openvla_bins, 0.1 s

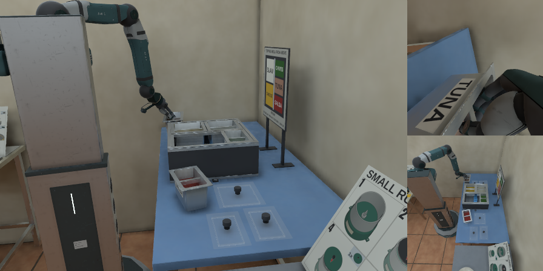R -166 -92 1692, 65 72 23, -7 -25 97, 6, tips 16 34 124, 24 55 126, 6 55 125. Base. Camera 1326, -4 -95 -30

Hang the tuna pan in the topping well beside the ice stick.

128 112 123 128 128 128 0 128 128 128 128 128 128 128 128 128 128 128 128
